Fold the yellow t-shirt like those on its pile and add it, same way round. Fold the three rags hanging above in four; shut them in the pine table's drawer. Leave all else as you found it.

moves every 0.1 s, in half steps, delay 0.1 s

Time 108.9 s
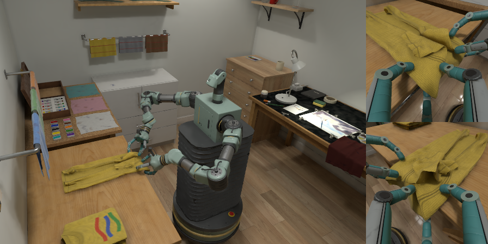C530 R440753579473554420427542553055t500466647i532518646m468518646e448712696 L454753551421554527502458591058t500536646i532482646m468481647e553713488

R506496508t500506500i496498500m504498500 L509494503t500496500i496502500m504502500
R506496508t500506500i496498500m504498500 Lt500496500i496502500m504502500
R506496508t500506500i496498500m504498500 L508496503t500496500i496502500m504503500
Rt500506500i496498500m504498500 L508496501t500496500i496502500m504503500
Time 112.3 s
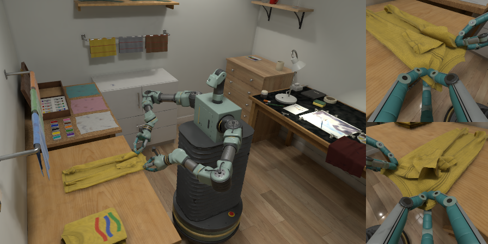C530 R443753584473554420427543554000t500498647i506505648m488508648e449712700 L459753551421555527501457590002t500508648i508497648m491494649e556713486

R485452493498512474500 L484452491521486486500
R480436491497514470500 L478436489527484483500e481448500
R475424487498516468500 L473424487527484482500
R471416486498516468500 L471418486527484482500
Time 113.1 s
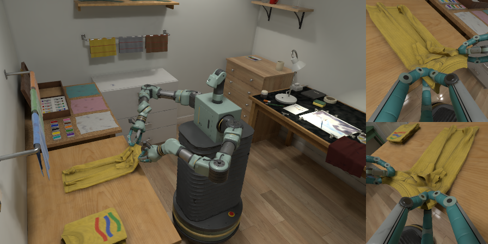C530 R435733581479560423454563562000t500498647i506505648m489509648e447697696 L451733547426560529478437575001t500508648i507502646m492494649e551698487

R468410483495518475500e495452475 L467410485525482489500
R468410483495518477500e496452473 L467410485522484490500
R466412482497516478500 L467412485520484490500
R466410482496516480500 L466410482518484491500
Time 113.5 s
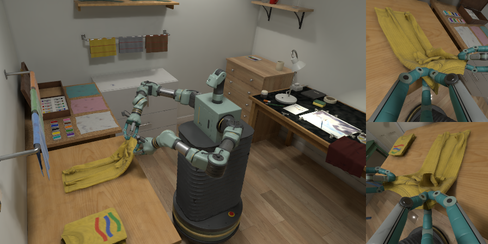C530 R429719578480561423470570564000t500498647i506505648m489509648e446689692 L446719544427561531468430563001t500508648i507502647m492493649e547691489

R466412482496514480500 L465410484518486491500
R466412482496514482500 L466412482518486491500
R466412482496514482500 L465412484518486491500
R466412482497512482500 L466410482515486492500
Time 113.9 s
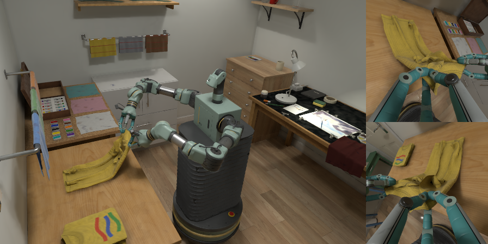C530 R423706575481562424483575564000t500498647i506505648m489509648e446683687 L440706542428562531459426553001t500508648i507502647m492493649e543685492

R468412483497512482500 L467414485515488492500
R473424485499510485500 L473424487513490494500
R478438489497508489500 L478440491510492495500
R487462494498506493500 L487462494
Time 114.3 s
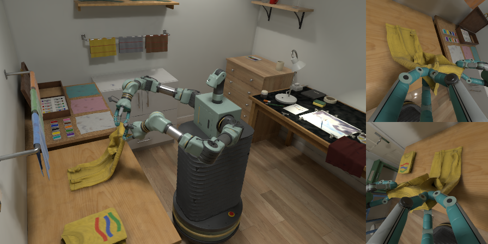C530 R418693572482563424494576564000t500498647i506505648m489509648e446677682 L435693539429563531452424544001t500508648i507502647m493493649e538678496

hold
L501490498502498501500
R502494501
L502496501
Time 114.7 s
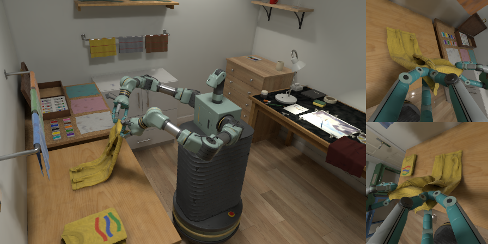C530 R417690571482563424497577564000t500498647i506505648m489509648e446676680 L433690538429563531451424542001t500508648i507502647m493493649e538677497

hold
hold
hold
hold
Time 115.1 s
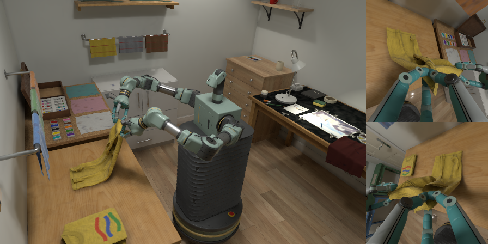C530 R417690571482562424497577564000t500498647i506505648m489509648e446675680 L433690538429563531451423541001t500508648i507502647m493493649e538677497

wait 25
R502496501 L502496501
R498486499500502500500 L500484500
R495470496499504497500 L495470496503498499500
R489450494497506495500 L489450494506494500500
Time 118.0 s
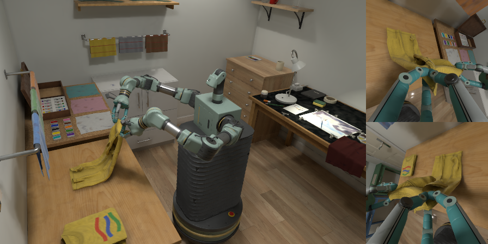C530 R416689571482562424497577564000t500498647i506505648m489509648e446675680 L433689538429563531451423542001t500508648i507502647m492493649e537676497

R486432491496508492500 L484434492509490499500
R482422490494510492500 L482422492511490499500
R482416490494510492500 L480416489511490499500m535523468
R480416489494512492500 L480414489511490499500
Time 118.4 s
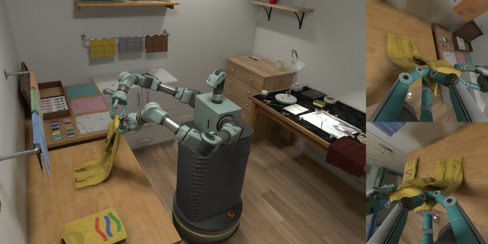C530 R414679570481562424503578562000t500498647i506505648m489509648e448669675 L430679537428562531449422536001t500508648i507502647m492493649e534671501

R480416491494512492500 L480416489511488499500
R480416489492512491500 L480416489510488501500
R480414489492510491500 L480416489510488501500
R480414489494510492500 L480416489512488502500
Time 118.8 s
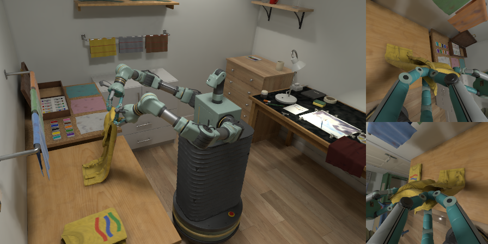C530 R410667568479560423511580559000t500498647i506505648m489509648e450663669 L426667535426560530446420528001t500508648i507502647m492493649e531664507

R482416490494510492500 L482418490511490499500
R486428491496510494500 L484428491511490499500
R489442494495508496500 L489442494
R492462497497506497500 L492462497504494501500
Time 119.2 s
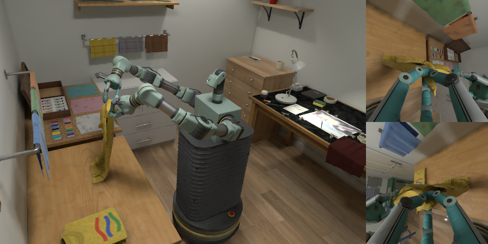C530 R407654566478559422517581556000t500498647i506505648m489509648e453656662 L423654533425559530445419520001t500508648i507502647m493493649e527657514

R498480499 L498480499
hold
hold
hold
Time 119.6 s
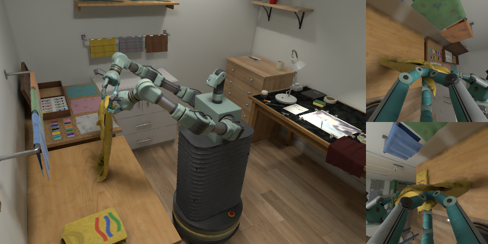C530 R406651566477558422519581555000t500498647i506505648m489509648e454654660 L422651532424558529445419518001t500508648i507502647m493493649e526655516

hold
hold
hold
L505498504
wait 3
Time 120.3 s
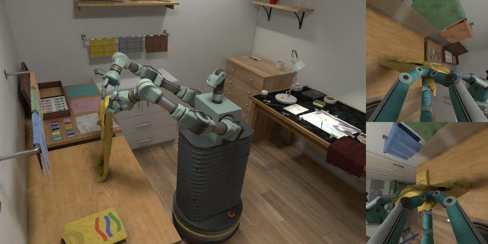C530 R406651566477558422519581555000t500498647i506505648m489509648e454654660 L422651533424558529445419518001t500508648i507502647m493493649e527655516

hold
R506494502 L504494501
R506484502e500488494 L504484501e493486508
R504468501e500472494 L504468501e493470508
R504450501e501454492 L504450501e493454508
R504434501e502442486 L506436502e489442513
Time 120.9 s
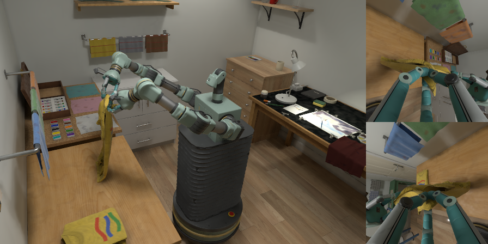C530 R406648566477558422519581555000t500498647i506505648m489509648e455651660 L422649533424558529445419518001t500508648i507502647m493493649e527651516

R504432501e503440484 L504434501e489440515
R504436501e502444486 L504436501e489442513
R503442503e499448489 L504442501e491446510
R503446503e499450491 L504444501500500500500e491450508
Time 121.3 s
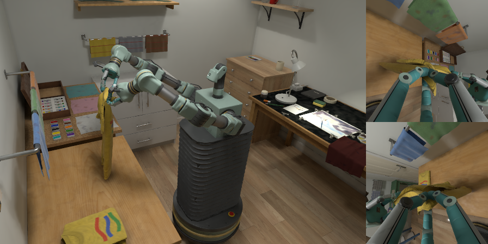C530 R406637566477558422519581555000t500498647i506505648m489509648e455641659 L422637533424558529445419518001t500508648i507502647m493493649e526642517

R504446501e499450491 L504446501e492450506
R504446501e498450493 L504446501e492450506
R504446501e498450493 L504448501e492450504
R504446501e498450493 L504446501e492450504
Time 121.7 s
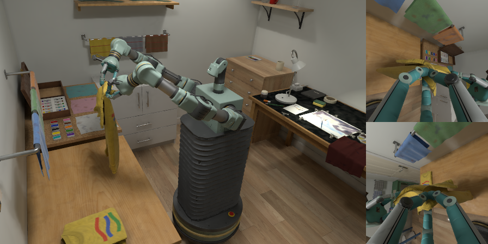C530 R406630566477558422519581555000t500498647i506505648m489509648e455633659 L422630533424558529444419518001t500508648i507502647m493493649e526633517

R504452501e495454496 L504450501e494454500
R504462501e492462499 L504462501e496462494
hold
hold
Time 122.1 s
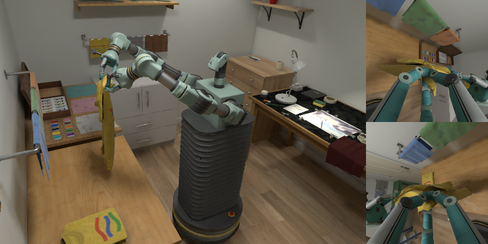C530 R406623566477558422519581555000t500498647i506505648m489509648e455626660 L422623533424558529445419518001t500508648i507502647m493493649e527627516

hold
hold
R504496501
hold
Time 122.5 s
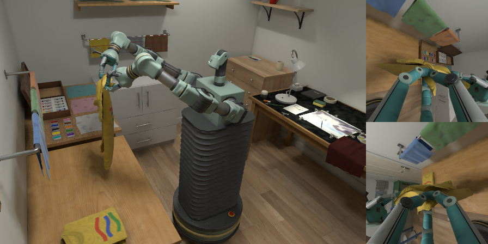C530 R406623566477558422519581555000t500498647i506505648m489509648e454626661 L422623532424558529444419518001t500508648i507502647m493493649e527626516

hold
hold
hold
hold
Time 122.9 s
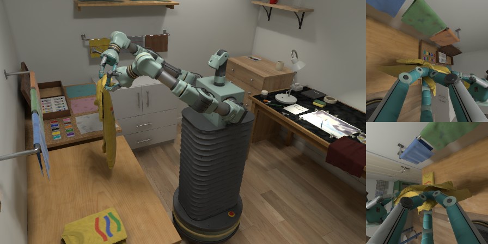C530 R406623566477558422519581555000t500498647i506505648m489509648e454626661 L422623532424558529445419518001t500508648i507502647m493493649e527626516

hold
hold
hold
hold
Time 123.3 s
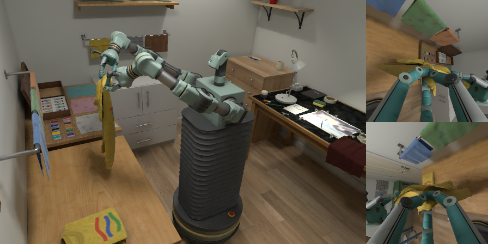C530 R406623566477558422519581555000t500498647i506505648m489509648e454626661 L422623532424558529445419518001t500508648i507502647m493493649e527626516

hold
hold
hold
hold
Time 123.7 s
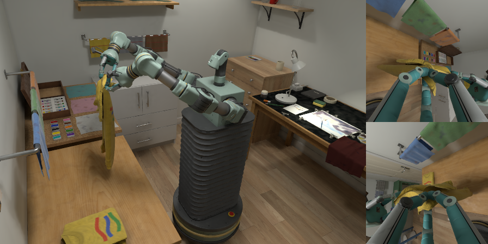C530 R406623566477558422519581555000t500498647i506505648m489509648e454626661 L422623532424558529445419518001t500508648i507502647m493493649e527626516

hold
hold
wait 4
B503504500
B507511501
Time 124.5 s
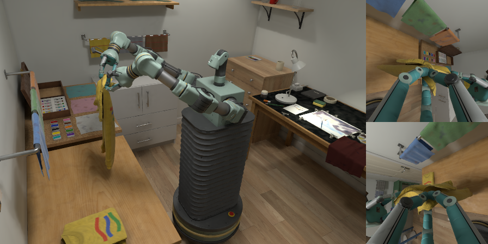C530 R406622566477558422519581555000t500498647i506505648m489509648e454626660 L422623532424558529445419518001t500508648i507502647m493493649e527626515

B512519502
B517527503
B523535503
B527542504
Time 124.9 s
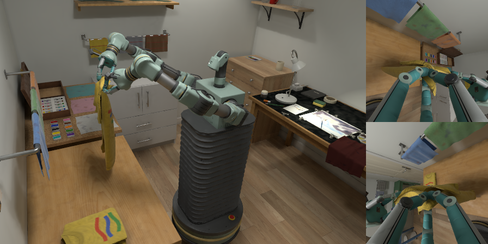C530 R405622552478558422519581555000t500498647i506505648m489509648e453626646 L422623519424558528444419518001t500508648i507502647m493493649e526627503

B531547504
B533551505
B536555505
L505496504 B537559506
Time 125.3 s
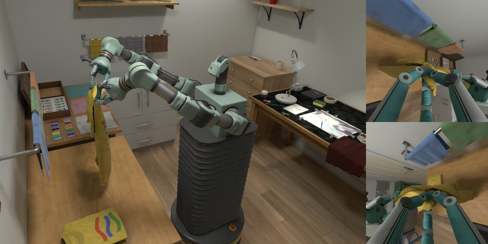C530 R403623525479558421518581555000t500498647i506505648m489509648e450626620 L421623492424558527444419517001t500508648i507502647m493493649e526626477

B539561506
B539561506
B539560506
B538559505
